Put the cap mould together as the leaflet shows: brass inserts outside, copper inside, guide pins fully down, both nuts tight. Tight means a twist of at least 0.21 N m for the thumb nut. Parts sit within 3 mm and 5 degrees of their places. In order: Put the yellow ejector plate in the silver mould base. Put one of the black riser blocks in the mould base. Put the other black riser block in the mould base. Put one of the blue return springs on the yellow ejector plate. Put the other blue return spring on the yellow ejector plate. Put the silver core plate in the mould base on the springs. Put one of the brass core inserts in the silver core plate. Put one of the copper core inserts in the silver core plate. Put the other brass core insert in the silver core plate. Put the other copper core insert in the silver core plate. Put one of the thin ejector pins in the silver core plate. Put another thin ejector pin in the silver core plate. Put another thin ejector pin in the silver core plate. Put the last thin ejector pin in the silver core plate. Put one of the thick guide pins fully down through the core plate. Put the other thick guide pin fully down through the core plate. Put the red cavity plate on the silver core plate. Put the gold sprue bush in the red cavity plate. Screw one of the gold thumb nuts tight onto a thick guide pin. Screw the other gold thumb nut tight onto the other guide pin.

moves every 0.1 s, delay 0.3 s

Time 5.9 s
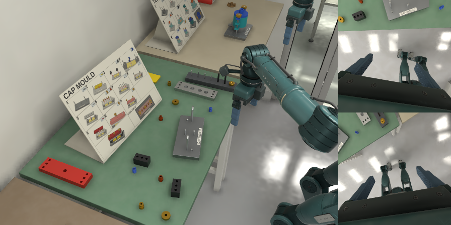C543 R618676549500600500563500578110e686633579 L562696464501600500563500578110e586640392

hold
B502502502
B509506506
B518513511
B528519516
B536525522
B542530527
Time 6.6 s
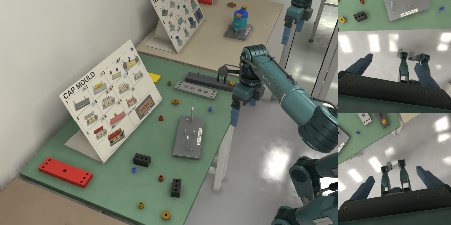C543 R615675548500600500562500578110e684633579 L560695462500600500562500579110e585640392

B546534530
B550537531
B553538533
B553538533
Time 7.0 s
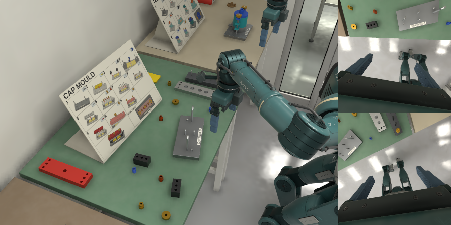C543 R591676544500600500557500582110e661633579 L542696455500600500557500582110e573640387

B551537532
B547535530
B542531527
B536526523
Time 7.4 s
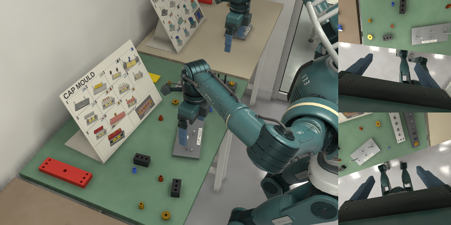C543 R557676536500600500549500587110e624633578 L517696443501600500549500587110e555640378

B529521519
B521515514
B512508508
hold
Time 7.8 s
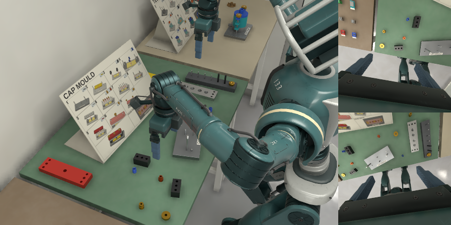C543 R531676527500600500542500591110e593633573 L498696431501600500542499591110e540640368

hold
hold
hold
hold
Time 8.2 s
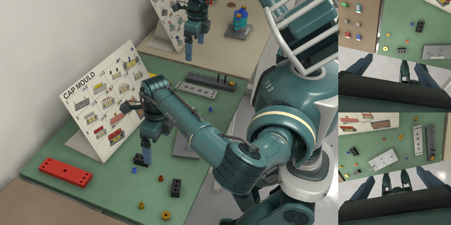C543 R525676525500600500540500592110e583633571 L494696428501600500540500592110e535640365

hold
hold
R497511511498513497466
R494522523497526494500
R492529531495533493500
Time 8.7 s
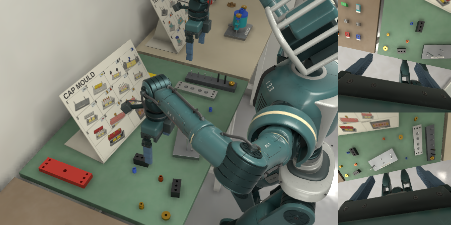C543 R525676525500600500540500592110e584633572 L494696428501600500540500592110e536640365

R492530532494536494500e505515516
R491531532493537494500e507516517
R490531532492538495500e508517517
R489531532491537496500e510518518
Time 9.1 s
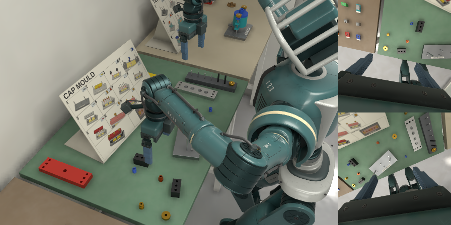C543 R523683532506600495565500576089e584637575 L494696428501600500540500592110e536640365

R489530533491537497500
R488530532491537499500
R487531532491537500500
R485531532491538501500
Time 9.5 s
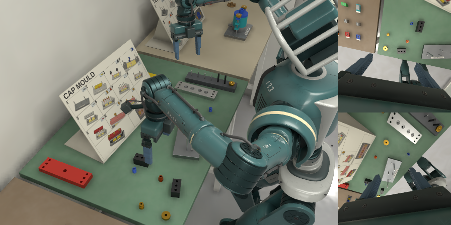C543 R519696546506598480595500531076e587644582 L494696428501600500540500592110e536640365

R482530531491537503500e514516513
R478530529492537504500
R474530528492537505500
R471530527493538506500
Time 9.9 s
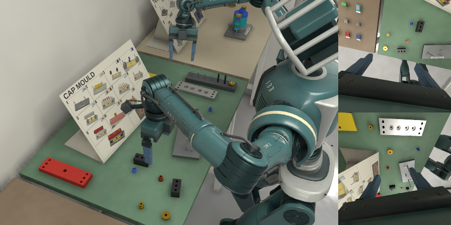C543 R513708559492594467597500478076e592653590 L494696428501600500540500592110e536640365

R469530526494537507500
R468529526495537508500
R468530527496537508500e493512500
R468529528497538509500e489512498
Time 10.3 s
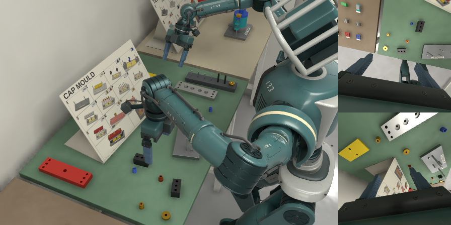C543 R503721571468589467572500431076e595659593 L494696428501600500540500592110e536640365

R469529527498537509500e484512495
R473525523499532509500
R477521520500527508500e474496485
R480518519501524507500e474498484
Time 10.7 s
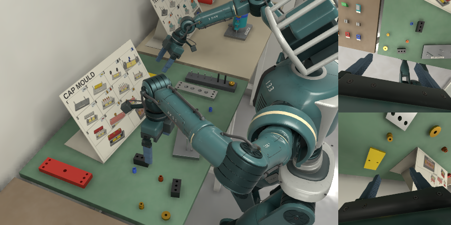C543 R490733583445582485526500403076e592664593 L494696428501600500540500592110e536640365

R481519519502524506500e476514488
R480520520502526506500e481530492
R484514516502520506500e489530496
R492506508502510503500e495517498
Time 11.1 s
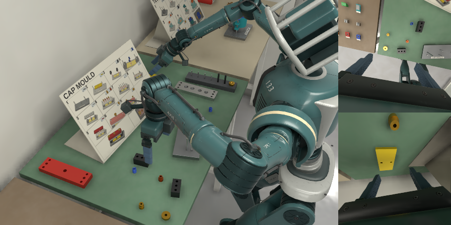C543 R481743593435575510485499401076e583665588 L494696428501600500540500592110e536640365

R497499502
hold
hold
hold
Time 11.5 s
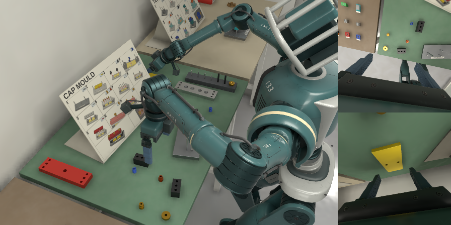C543 R475749599435571528459499409076e577675586 L494696428501600500540500592110e536640365

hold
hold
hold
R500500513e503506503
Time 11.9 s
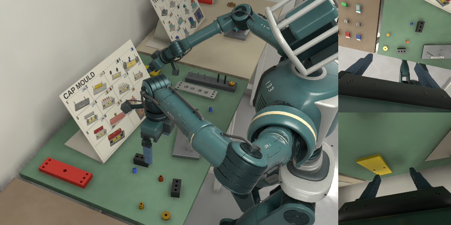C543 R475749599435570529459500409076e577675586 L494696428501600500540500592110e536640365

R500500527e508510505
R501500541e508515506
R500499544500499501500e506516504
R501498543
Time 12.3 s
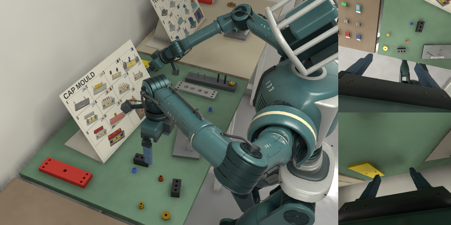C543 R474749600435570529459500409076e578676586 L494696428501600500540500592110e536640365

R501499533
R500500518
R499500506
hold
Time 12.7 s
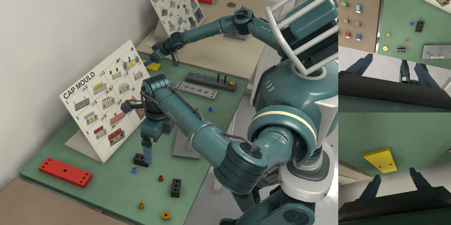C543 R475749617435570528460499409076e580682588 L494695428501600500540500592110e536640365

R500500500
R500501500
R500509500
R499518499501499499500
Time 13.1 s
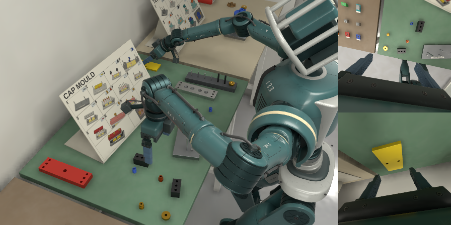C543 R475749622434570528460499408076e580684588 L494696428501600500540500592110e536640365

R499521499
R500518500
R500511500
hold
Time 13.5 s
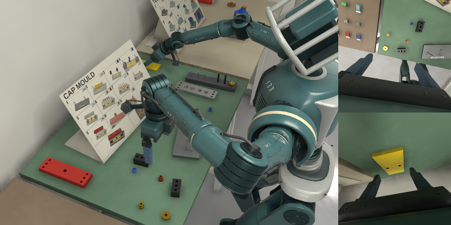C543 R475754622435570528461500408076e579686587 L494696428501600500540500592110e536640365

R500500500
R501500500500501500460
R501500501500501500460
R500500501500500500460
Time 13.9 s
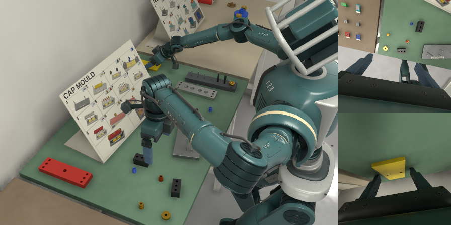C543 R475757621435570528461500408076e577689586 L494696428501600500540500592110e536640365

R500500500500500500460
R500500500500500500460
R500500500500500500490
R500500500500500500490
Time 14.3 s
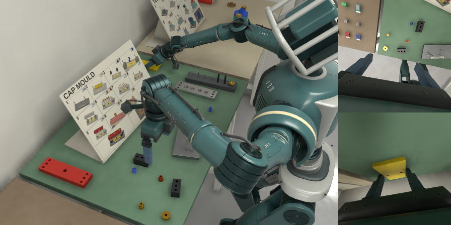C543 R475757622435570528460500408056e577689586 L494696428501600500540500592110e536640365

R500500500500500500490
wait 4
R503496495500498500500
R507491489500495500500
R516486477500490500500
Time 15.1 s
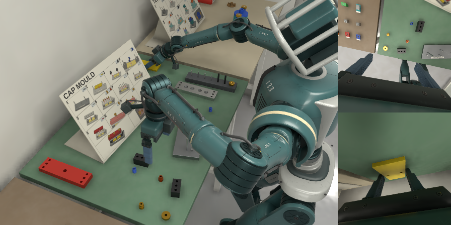C543 R475757622435570529460500408056e577689586 L494696428501600500540500592110e536640365

R524485465500485500500
R530485457500481500500
R531485454499479500500e537483517 Le500500500
R532485453499479500500e536485514
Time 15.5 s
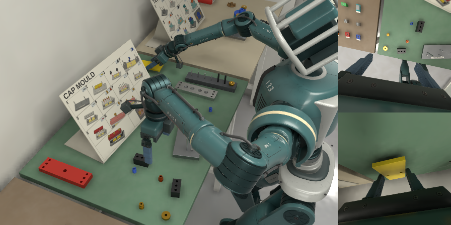C543 R480754615433570522469501405056e583685590 L494696428501600500540500592110e536640365

R532485453499479500500e533489511
R533485453500479500500e532492509
R533485454500479500500
R532484454500479500500
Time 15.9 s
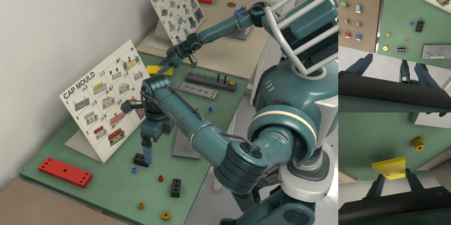C543 R492748597429570502497501400056e598678597 L494696428501600500540500592110e536640365

R531485455499479500500
R527487461499479500500
R523489465500480500500
R522488462500481500500
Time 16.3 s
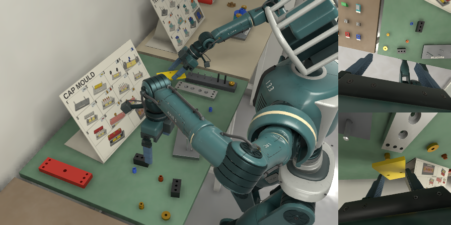C543 R506742578432571482526501404056e611675600 L494696428501600500540500592110e536640365

R523486455500483500500
R522485449499483500500
R519484446499482500500e494494499
R518486445500481500500e489493499
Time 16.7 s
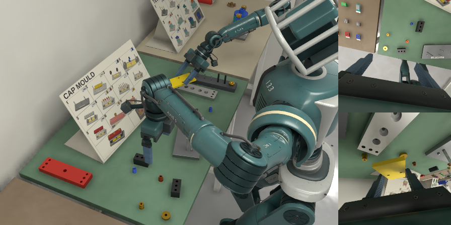C543 R516737562439571464552501414056e619676601 L494696428501600500540500592110e536640365

R517489447500480500500e483495498
R518492447499479500500e479497497
R518496449499480500500
R517498451500480500500
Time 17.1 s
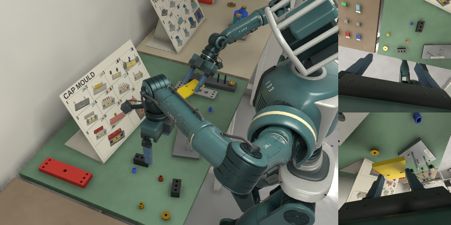C543 R524731540451571450572501431056e617674601 L494696428501600500540500592110e536641365

R517500452500480500500
R516506454500481500500
R516512455499483500500
R514517460499485500500
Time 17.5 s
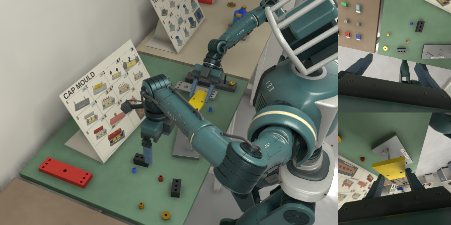C543 R531730519468571438589501455056e608673599 L494696428501600500540500592110e536640365

R513521466500487500500
R509520477500491500500
R505516487500495500500e486506493
R502509495e493503496
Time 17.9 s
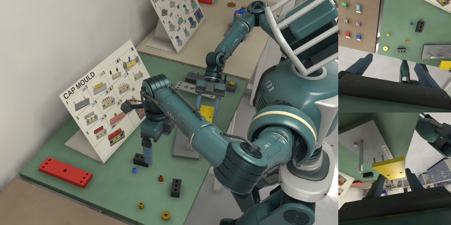C543 R537735501484571431597500477056e594676596 L494696428501600500540500592110e536640365

Re497500498
hold
hold
R493496501
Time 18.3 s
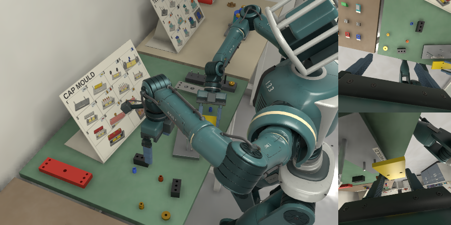C543 R539741496488571431599500484056e587679592 L494696428501600500540500592110e536640365

R484492503
R470493504
R461498505
R465505505
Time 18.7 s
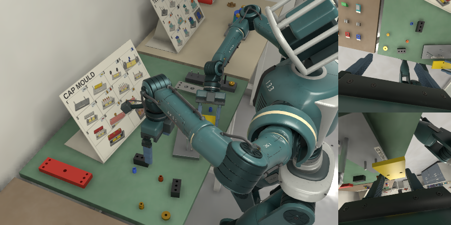C543 R537740496488571431599500483056e587679592 L494696428501600500540500592110e536640365

R476511504
R488515502500500501500
R496516501
R500514500
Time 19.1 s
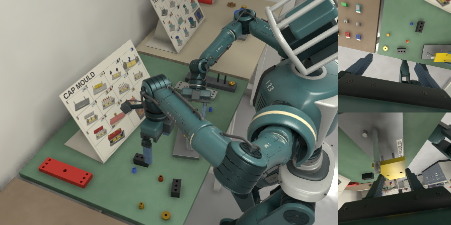C543 R523740498489571430599500484056e581682589 L494696428501600500540500592110e536640365

R501510500
R500506500
hold
hold
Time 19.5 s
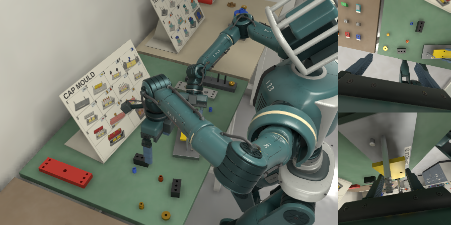C543 R521746498488571431599501483056e580686588 L494696428501600500540500592110e536640365

R502494499
R505485499499500500500e503488503
R513479498e507482506
R523482497e510483508
R533489495e515490509
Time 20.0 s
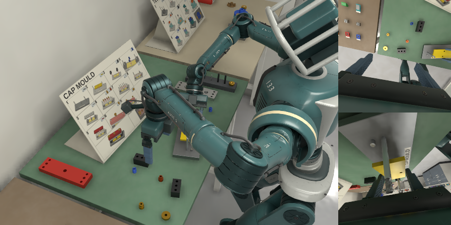C543 R521746498488572431599501484056e579685588 L494696428501600500540500592110e536640365

R537496494499500500500e516492509
R529504494
R517506496
R507505498
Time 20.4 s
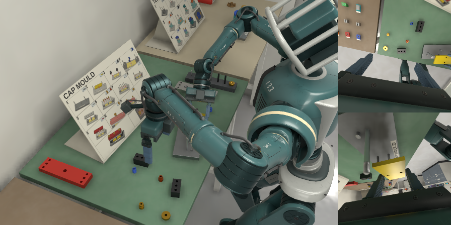C543 R530739497487571431599501483056e584679591 L494695428501600500540500592110e536640365

hold
hold
hold
R493496502
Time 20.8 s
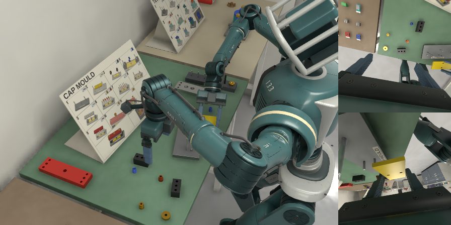C543 R538741495488571430599501483056e587678592 L494696428501600500540500592110e536640365

R483493503
R470494505
R461499506
R465505506
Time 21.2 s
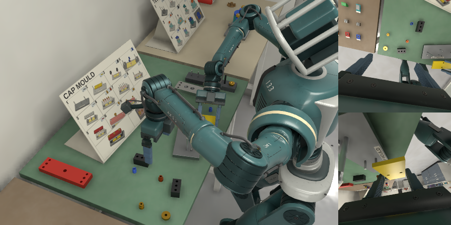C543 R537740496487571431599501483056e587678592 L494696428501600500540500592110e536640365

R476511504
R489515502500500500500
R496516501
R500513500
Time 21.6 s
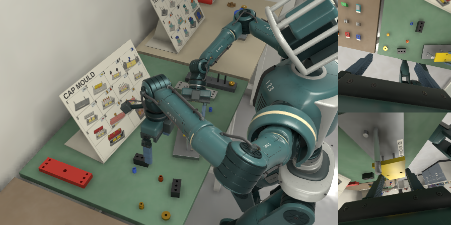C543 R523740498488571430599500484056e581682589 L494696428501600500540500592110e536640365

R501510500
hold
hold
hold
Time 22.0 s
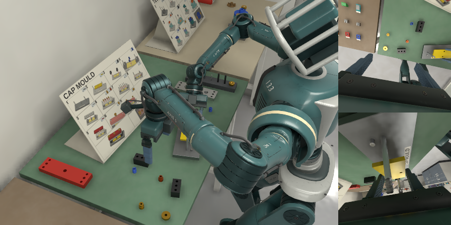C543 R521746498488571431599501483056e580686588 L494696428501600500540500592110e536640365

R500500500499500500500
R500497501
R500496501
R500497500500500500500
hold
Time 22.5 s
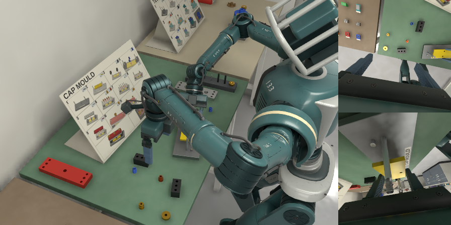C543 R521746498488571431599501483056e579685588 L494696428501600500540500592110e536640365

hold
R501501499
R501503498499499500500
R501505498
